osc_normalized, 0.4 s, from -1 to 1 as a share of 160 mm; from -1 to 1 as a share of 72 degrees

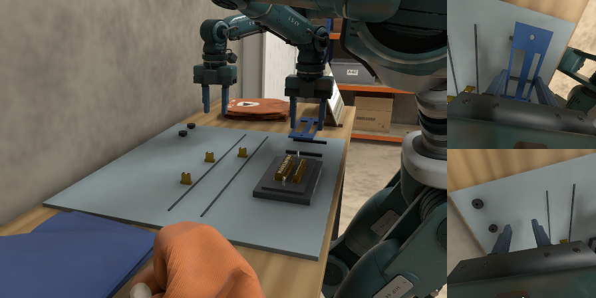R 496 -131 91, 0 1 -100, -100 -1 0, 42. L 238 -106 78, 0 -1 -100, -100 -1 0, 57. Base. Camera 101 855 355, 33 -88 -34, -94 -35 -1

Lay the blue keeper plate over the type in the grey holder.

[0.000, 0.000, 0.000, 0.000, 0.000, 0.000, 0.23, -0.021, 0.525, 0.052, 0.000, 0.000, 0.000, 0.06, 0.000, 0.000, 0.000]
